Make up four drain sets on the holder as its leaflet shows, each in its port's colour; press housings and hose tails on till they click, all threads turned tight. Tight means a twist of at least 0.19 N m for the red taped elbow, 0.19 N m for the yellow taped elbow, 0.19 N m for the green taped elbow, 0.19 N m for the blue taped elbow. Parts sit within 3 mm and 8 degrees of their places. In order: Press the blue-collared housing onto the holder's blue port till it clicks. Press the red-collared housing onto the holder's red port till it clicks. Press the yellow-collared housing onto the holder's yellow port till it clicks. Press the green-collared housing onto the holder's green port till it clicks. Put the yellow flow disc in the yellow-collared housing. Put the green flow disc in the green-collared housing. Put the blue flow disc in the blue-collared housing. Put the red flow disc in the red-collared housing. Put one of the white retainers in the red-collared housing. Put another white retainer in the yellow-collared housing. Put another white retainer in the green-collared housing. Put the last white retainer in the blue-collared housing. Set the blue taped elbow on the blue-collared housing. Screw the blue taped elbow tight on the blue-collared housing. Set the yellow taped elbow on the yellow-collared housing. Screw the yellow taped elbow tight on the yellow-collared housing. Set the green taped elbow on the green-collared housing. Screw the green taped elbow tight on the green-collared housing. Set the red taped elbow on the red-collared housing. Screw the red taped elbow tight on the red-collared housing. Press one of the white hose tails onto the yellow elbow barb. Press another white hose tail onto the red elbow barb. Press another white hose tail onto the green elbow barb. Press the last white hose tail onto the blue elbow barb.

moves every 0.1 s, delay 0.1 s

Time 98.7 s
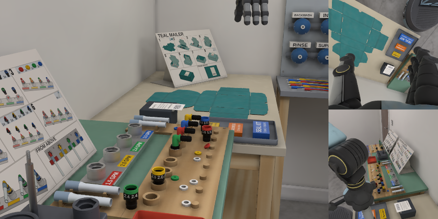C516 R573515602500600500515500401152t500408676i530590678m500590678r470590678e643397522

hold
Ri500503499r500503499
Ri500513494r500513494
Ri500520490r500520490
Ri500528483r500528483
Ri500522485r500522485
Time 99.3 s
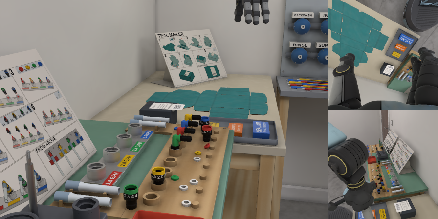C516 R573515602500600500515500401152t500408676i530606671m500590678r470606671e643397522

Ri500512491r500512491
Ri500506495r500506495
Ri500503497r500503497
hold
R498502496t500504500i500502498m500497500r500502498
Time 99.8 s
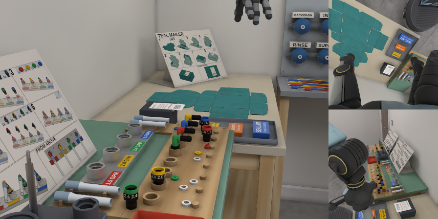C516 R573515602500600500515500401152t500407676i530622659m500590678r470622659e643397522

R495506490t500507500m500493500
R491510484t500510500m500490500
R489513480t500510500m500490500
R488514478t500510499m500490499
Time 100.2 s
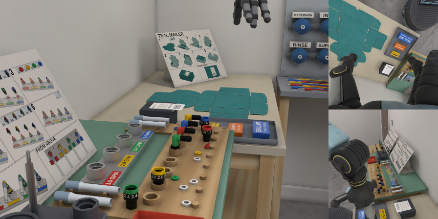C516 R571518597500600500515500401142t500416676i530622660m500581679r470622660e642397522

R488514478499500500500t500508499m500490499
R488514477t500507499m500489499
R488515478t500506500m500489500
R488514477t500507500m500489500
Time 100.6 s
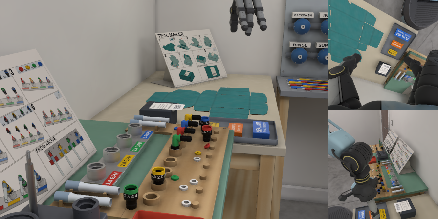C516 R566524588500600500515500401119t500426676i530622660m500568678r470622660e639397520

R487514478t500508500m500489500
R488514478499500500500t500508500m500489500
R487515478t500509500m500489500
R488514477t500509500m500489500
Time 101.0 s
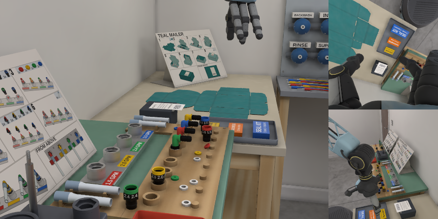C516 R561530579500600499515499401098t500434676i530622660m500555678r470622660e636397518

R488514477t500509500m500488500
R488514477t500509500m500488500
R488514478499500500500t500509500m500488500
R487514478t500509500m500488500
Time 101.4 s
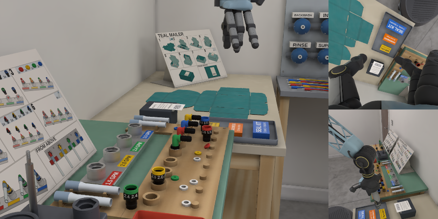C516 R555537569500600499515499401071t500445676i530622660m500539678r470622660e631397517

R488514478t500509500m500490500
R488514477t500510500m500496500
R488514478t500512500m500497500
R488515477499500500500t500512500
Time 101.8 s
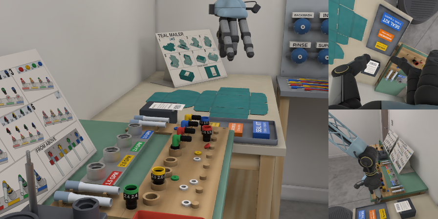C516 R550543560500600498515498401052t500455676i530622660m500531678r470622660e626398515

R488515478t500512500
R487514478t500503499m500495499
R487514478t500513496i500499500m500478493r500499500
R488514477t500502500i500503497m500500501r500503497
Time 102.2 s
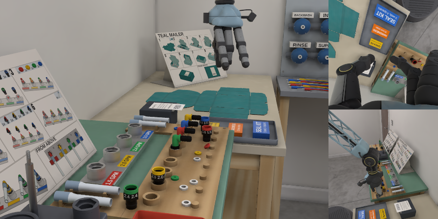C516 R546548552500600497515497401040t500464676i530622660m500527677r470622660e622400515

R488514478t500503500i500503497m500500501r500503497
R488514478499500500500t500500502m500512504
R487514478t500501501i500505496m500506501r500505496
R487514477
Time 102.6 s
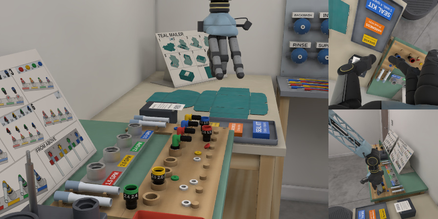C516 R541554543501600497515497401034t500468676i530620661m500526678r470620661e617402513

R488514477i500505496r500505496
R488515477i500502498r500502498
R488515478
R488514478499500500500i500501499r500501499
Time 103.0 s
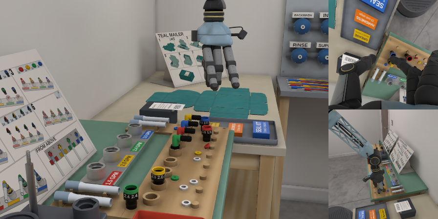C516 R536560533501600497515496401036t500469676i530624658m500529678r470624658e610404512

R488514478
R488514479
R488515479
R491512484
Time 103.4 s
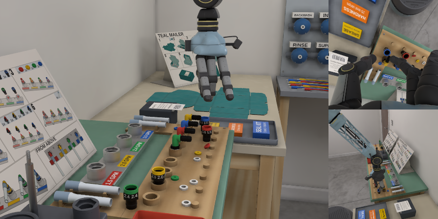C516 R531566524501600496515496401036t500469676i530623659m500529678r470623658e604408510

R495509490
R498505496
hold
R500500499
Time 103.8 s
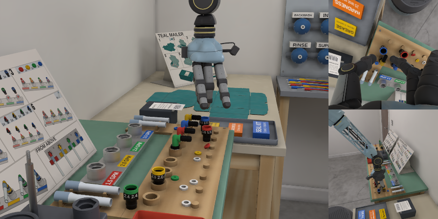C516 R529569521501600496515496401036t500469676i530623658m500529678r470623658e600410509

hold
R500500500
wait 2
R500501500
R501506499
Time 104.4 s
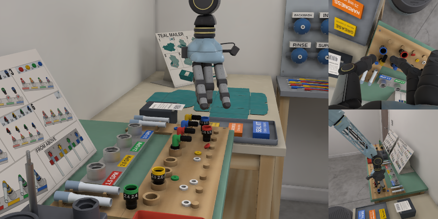C516 R529569521501600496515496401036t500469676i530623658m500529678r470623658e600410509

R502512499
R503518498
R503521498500500501500
R502520499
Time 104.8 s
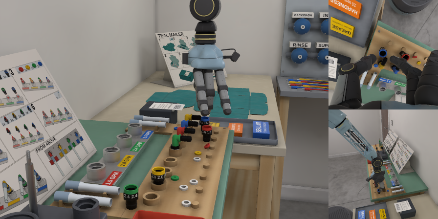C516 R530575520501600496515495401036t500469676i530623658m500529678r470623658e598412509

R501516500
R500511500
R500507500
hold
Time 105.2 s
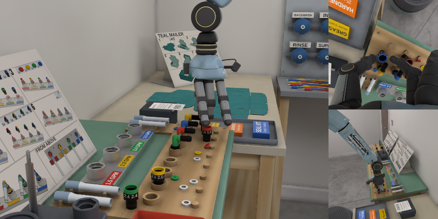C516 R530581520500600496515496401036t500469676i530623658m500529678r470623658e595416511

hold
R500500500
hold
Rt500502500m500498500
Rt500505500m500495500
Rt500505500
Rt500505500m500495500
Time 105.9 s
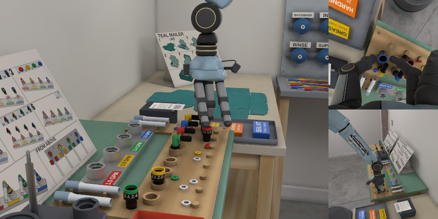C516 R530582520500600496515496401033t500470676i530623658m500527678r470623658e594416511

Rt500505500m500495500
Rt500505500m500495500
Rt500505498i500501499m500492497r500501499
Rt500517493i500498501m500474488r500498501
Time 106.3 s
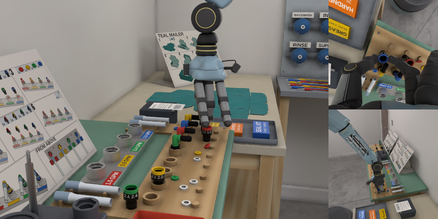C516 R530581520500600496515496401024t500475676i530623658m500523679r470623658e594416511

Rt500527487i500495505m500458477r500495505
Rt500531485i500492506m500455474r500492506
R500498500t500531485i500493506m500455474r500493506
R500492500i500492506r500492506
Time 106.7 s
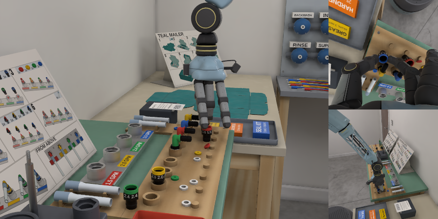C516 R530582520500600496515496401019t500477675i530615665m500520677r470615665e594416511

R500483499i500492505r500492505
R499471499i500493505r500493505
R495464499
R478467497499499500500i500495503r500495503
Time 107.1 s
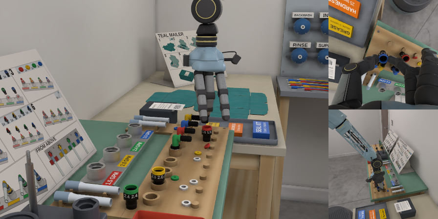C516 R530573520500600496515496401019t500478675i530607671m500520677r470607671e598413510

R459478492499497499500i500501500r500501500
R446490490500496499500
R442497489500496500500i500499500r500499500
R442500488500496500500
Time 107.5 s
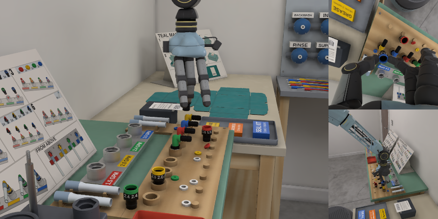C516 R513565517501600495519495402019t500478675i530606671m500520677r470606671e595413507

R442501489500496500500
R443502489500496501500i500496502r500496502
R448503490500496501500i500496502r500496502
R459509493501497501500
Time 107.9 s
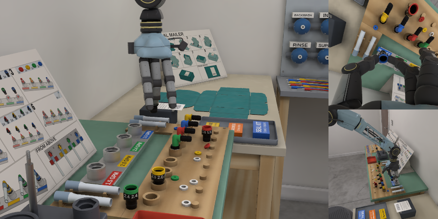C516 R490565512501600495525495403019t500478675i530601673m500520677r470601673e583425505

R471516495501498501500i500496502r500496502
R485516497
R495511499500499501500
hold
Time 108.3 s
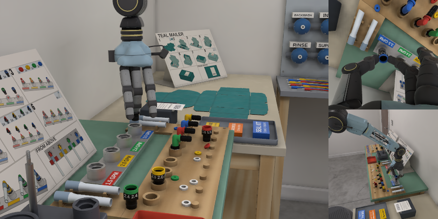C516 R479571510501600495527495404019t500478675i530597675m500520677r470597675e574435504

R501502500
hold
hold
hold
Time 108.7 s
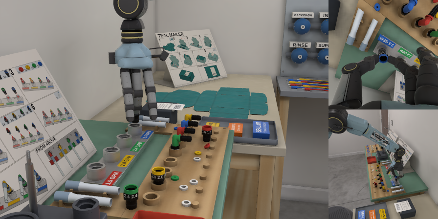C516 R479572510501600495528495404019t500478675i530597676m500520677r470597676e573436504

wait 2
R499502501500503501500
R499505501501506501500
R499509501501506500500
R499511499501505500500
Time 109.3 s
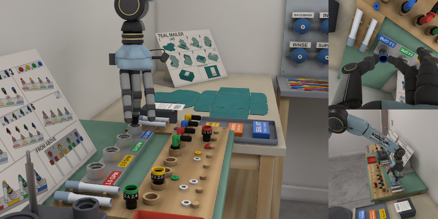C516 R479573510500600496523496403019t500478675i530597676m500520677r470597676e573436503

R500513500
R501514500
R501515500
R500515500
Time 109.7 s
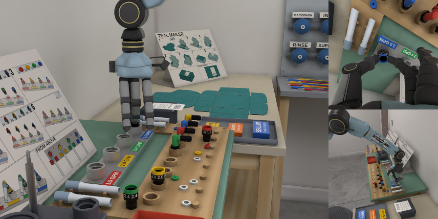C516 R479579510500600496519496402019t500478675i530597676m500520677r470597676e571439503

R500514500
R500515500
R500519500
R500523500
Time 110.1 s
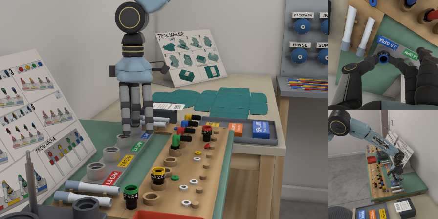C516 R479581510499600496520497402019t500478674i530597676m500521676r470597676e570441503

R501523500500500500500
R501522500
R501517500i500499500m500455478r500499500
R501511500
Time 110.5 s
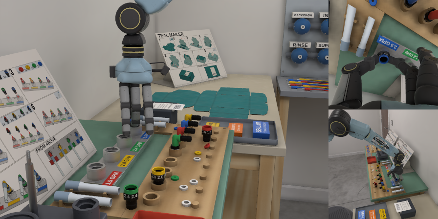C516 R479581510499600496520496402019t500479674i530597676m500521674r470597676e570441504

R501506500
R501501500i500499500r500499500
R501498500
R500496500
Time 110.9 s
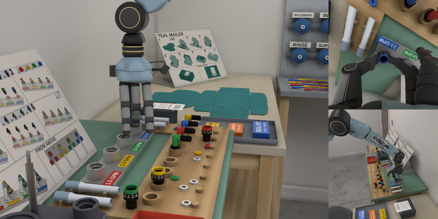C516 R479581510499600496520496402019t500479674i530595676m500521676r470595676e571441504

Rm500454475
hold
hold
Rt500522491m500464483
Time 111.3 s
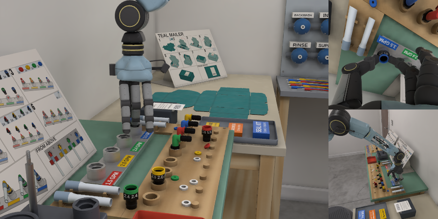C516 R479580510499600496520496402019t500479674i530595676m500521677r470595676e571440503

Rt500508498m500487496
Rt500499500m500500501
Rm500501500
Rt500500499
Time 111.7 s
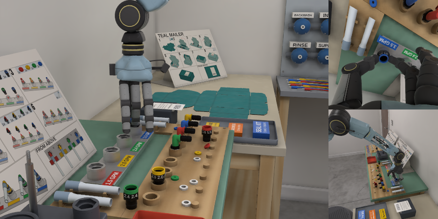C516 R479580510499600496520496402023t500477675i530595676m500523678r470595676e571440503

Rt500500499m500500499
Rt500498499m500501499
Rt500496500m500503500
Rt500496500m500503500
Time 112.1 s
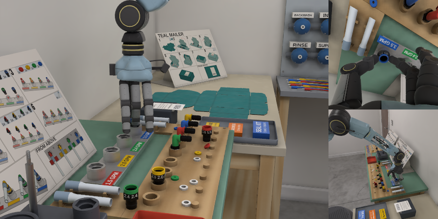C516 R479580510499600496520496402027t500475674i530595676m500525677r470595676e571440503

Ri500507497r500507497
Rt500497501i500516491r500516491
R501499499500500499500t500497501i500517491m500502501r500517491
R502498499i500516490r500516490
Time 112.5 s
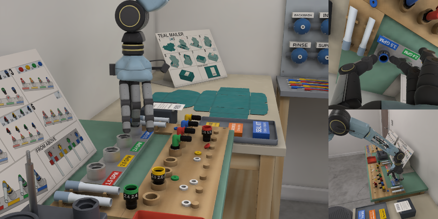C516 R479580510499600496520496402032t500472675i530605671m500527677r470605671e571440503

Rt500498501i500514490r500514490
Ri500511491r500511491
Ri500508493r500508493
hold
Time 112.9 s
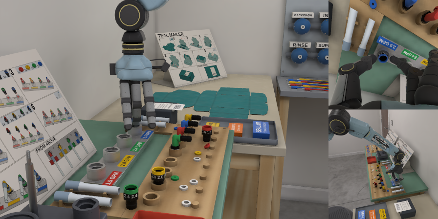C516 R480579510500600496520496402036t500469676i530621660m500529678r470621660e571439503

Rt500501500m500498500
Rt500505500i500501499m500495500r500501499
hold
Rt500505500m500495500
Rt500505500m500495500
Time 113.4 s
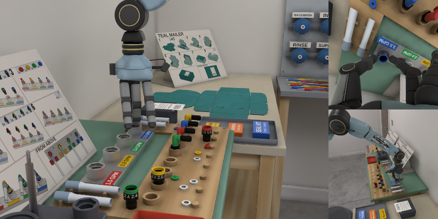C516 R479579510500600496520496402029t500472676i530624657m500525678r470624657e571439503

Rt500505500m500495500
Rt500501500m500499500
Rt500511496i500497503m500481493r500497503
Rt500523490i500494505m500464482r500494505
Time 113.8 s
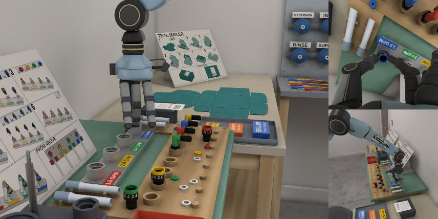C516 R479579510500600496520496402024t500475676i530624657m500523679r470624657e571439503

Rt500531484i500493506m500454472r500493506
Ri500492506m500456474r500492506
R500504500t500531485i500492506m500455473r500492506
R500509500i500492506m500454473r500492506
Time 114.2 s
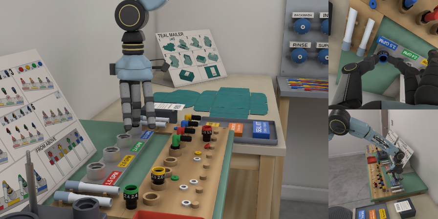C516 R480579510500600496520496402019t500478675i530618663m500520677r470618663e571439503

R500513500i500492505r500492505
R500518500i500492505r500492505
R500521500i500492505r500492505
R500523500i500492505m500454474r500492505
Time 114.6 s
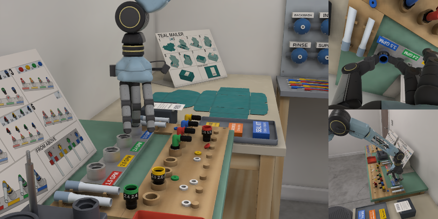C516 R479581510499600496520497402019t500478674i530608669m500521677r470608669e570441503

R500524500i500492504m500454475r500492504
R501522500i500493503r500493503
R501517500
R501512500i500496502r500496502
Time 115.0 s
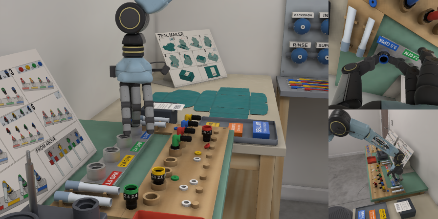C516 R479581510499600496519496402019t500479674i530597675m500521675r470597675e570441504

R501507500
R501501500
R500498499
R500497499
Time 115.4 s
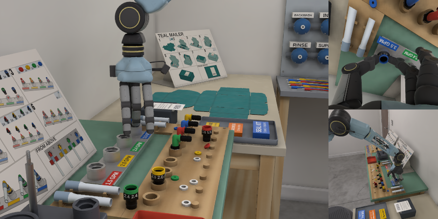C516 R479581510500600496519496402019t500479674i530594676m500521676r470594676e571440503

R500497500
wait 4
R500496501
hold
hold
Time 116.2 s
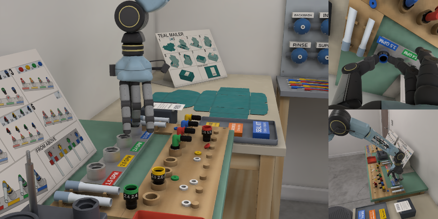C516 R479580510500600496520496402019t500478675i530594677m500521677r470594677e571440503

Rt500523490m500464482
Rt500508497m500487495
Rt500499500m500500501
Rm500501500
Rt500499500
Rm500499499
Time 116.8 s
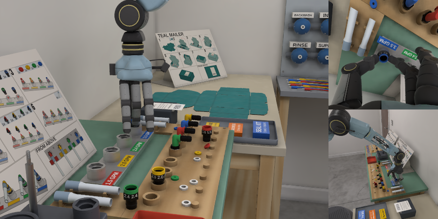C516 R479579510500600496520496402024t500477675i530594677m500524678r470594677e571440503

Rt500497500m500501499
Rt500494500i500510495m500504499r500510495
Ri500517491m500505499r500517491
Rt500495500i500520488m500504500r500520488
